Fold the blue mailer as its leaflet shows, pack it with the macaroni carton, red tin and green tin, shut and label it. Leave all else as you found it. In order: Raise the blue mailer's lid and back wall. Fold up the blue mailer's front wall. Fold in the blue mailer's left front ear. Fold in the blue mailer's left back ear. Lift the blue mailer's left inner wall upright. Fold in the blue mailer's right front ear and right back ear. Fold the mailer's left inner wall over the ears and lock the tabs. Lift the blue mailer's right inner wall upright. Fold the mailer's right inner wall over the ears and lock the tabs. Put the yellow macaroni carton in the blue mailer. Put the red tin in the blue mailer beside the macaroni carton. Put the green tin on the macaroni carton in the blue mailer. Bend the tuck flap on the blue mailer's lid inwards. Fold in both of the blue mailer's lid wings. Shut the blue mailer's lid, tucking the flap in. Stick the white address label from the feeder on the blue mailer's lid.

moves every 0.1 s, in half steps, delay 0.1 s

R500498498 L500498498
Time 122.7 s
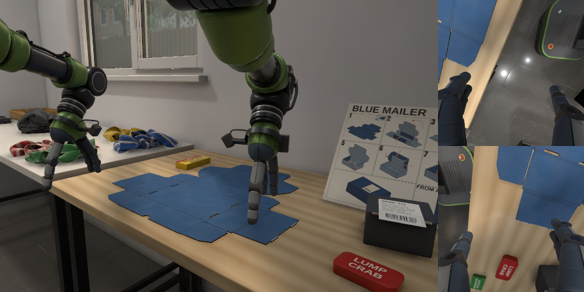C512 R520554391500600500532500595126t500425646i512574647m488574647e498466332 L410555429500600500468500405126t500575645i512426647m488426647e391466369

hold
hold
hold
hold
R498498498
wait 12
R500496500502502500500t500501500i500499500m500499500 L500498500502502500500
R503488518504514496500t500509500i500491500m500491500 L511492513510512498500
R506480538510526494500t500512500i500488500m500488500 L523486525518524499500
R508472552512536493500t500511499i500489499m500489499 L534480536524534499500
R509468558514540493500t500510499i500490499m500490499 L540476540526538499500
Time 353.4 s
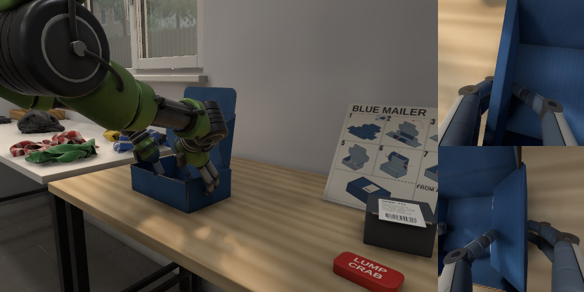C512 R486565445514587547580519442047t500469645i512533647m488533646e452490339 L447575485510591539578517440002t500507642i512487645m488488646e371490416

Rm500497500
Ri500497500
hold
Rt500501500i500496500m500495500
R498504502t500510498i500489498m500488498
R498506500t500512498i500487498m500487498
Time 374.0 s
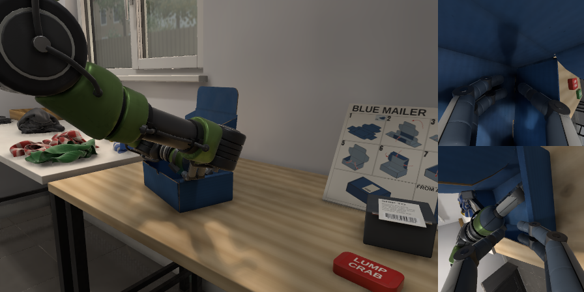C512 R479552440469565569527576440019t500481646i512518647m488518646e447489337 L493573454570570485544442431020t500520645i512479647m488487644e396486436

R498532502
R498530504i500506502m500507503 Lt500509502
Ri500509503m500511504
Ri500513504m500514505 Lt500510501m500448502
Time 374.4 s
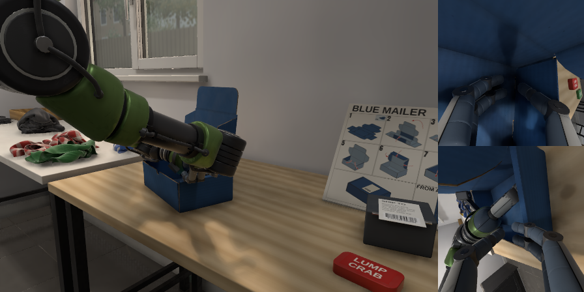C512 R480554439470566569527575440010t500481646i512509644m488508643e448489337 L493573454570570486544442431019t500520645i512479647m488487644e396486437

Ri500516505m500517506 Lt500511501
Ri500518505m500520506
Ri500520506m500522507 Lt500511502
Ri500522506m500524507 Lt500511502
Ri500523506m500525507 Lt500512502
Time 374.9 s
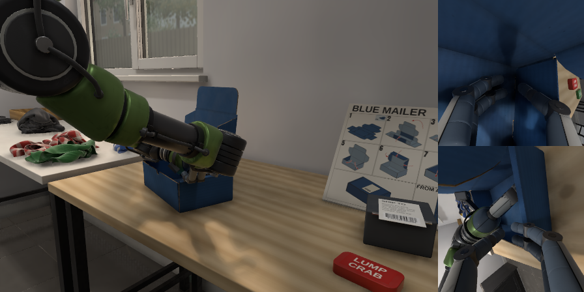C512 R480554439470566569527575440010t500481646i512509643m488508643e448489337 L493573454570570485544442431020t500520645i512479647m488487644e396486437

Ri500524505m500526506
Ri500525505m500527506
Ri500526505m500528505 Lt500512502
R498528506i500526505m500529505 Lt500512502
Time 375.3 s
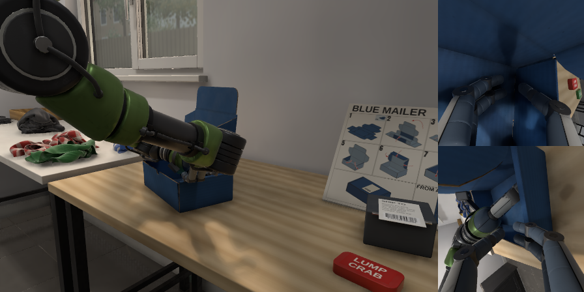C512 R479553439470566569527575440014t500481646i512512645m488511645e448489337 L493573454570570486544442431021t500521645i512479647m488486644e396486437

R498530506i500527505m500529505
R498534506i500527505m500530504 Lt500512502
R498536506i500528505m500531504
Ri500529505m500532504 L496520496500502502500
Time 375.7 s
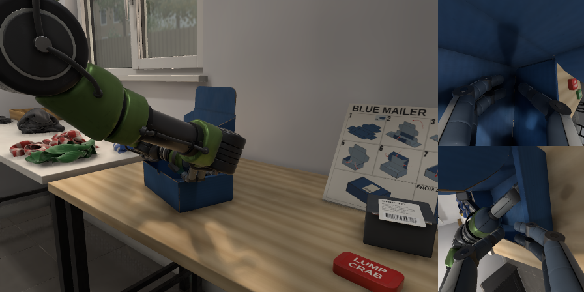C512 R479553440470566569527575440015t500481646i512513645m488512646e448489337 L493573454570570486544442431021t500521645i512479647m488486644e396486437

Ri500531505m500533504 Lt500513502
Ri500532505m500534504
Ri500533505m500535504
Rm500536504
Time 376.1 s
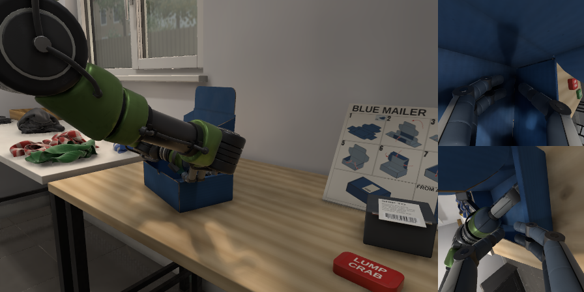C512 R479553440470566569527575439015t500481646i512513645m488513646e448489337 L493573454570570486544443431021t500521645i512479647m488486644e396486437

Ri500534504m500537503 Lt500513503
Ri500535504m500538503
Ri500536504m500538503
Ri500536504m500539503 Lt500514502
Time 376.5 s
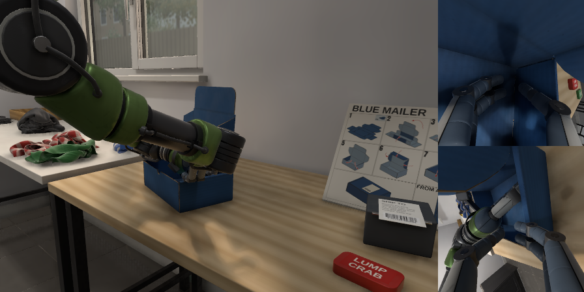C512 R479553440470566569527575439016t500481646i512514646m488514646e448489337 L493573454570570486543443431021t500521645i512479647m488486644e396486437

R498536504i500536504
R498526504i500537504m500539503
R498512504m500540503 L494518498
R498498502i500537504m500539502 L492500504
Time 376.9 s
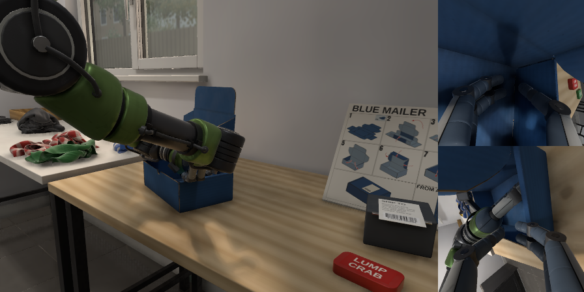C512 R479553440470566569527575439017t500481646i512516646m488516646e448489337 L493573454570570486543443431021t500521645i512479647m488486644e396486437

R500486500m500537501 L487476513502500504500t500514503
R500462496i500530501m500532500 L471456525510500510500
R500434492500500500500i500524500m500525500 L453442532519500521500t500508501m500465502
R499430476492496492500i500514499m500515500 L436438535529502529500t500487496i500506498m500509499
